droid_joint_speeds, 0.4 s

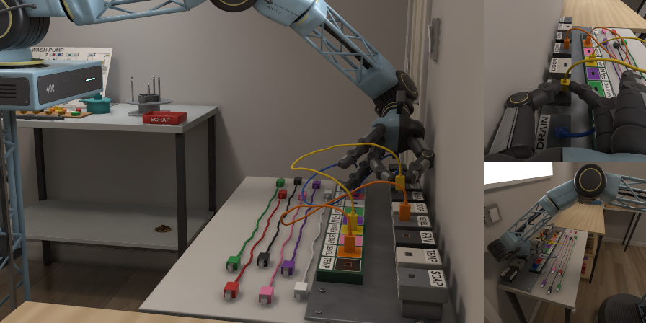R joints 0 76 29 59 95 -94 50, 897 -37 93, 1 -88 -48, -100 1 -3, 11, tips 0 -20 175, 30 108 171, 0 15 178, -30 104 173. Torso joints 597. Base. Camera 799 -1277 394, -17 96 -22, 98 17 0

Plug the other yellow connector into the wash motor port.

[0.00, 0.02, 0.00, -0.01, 0.00, 0.01, 0.00, 1.00, 0.000, 0.000, 0.000, 0.000, 0.000, 0.000, 0.000, 0.000, 0.000, 0.000, 0.000, 0.000, 0.000, 0.000, 0.000, 0.000]
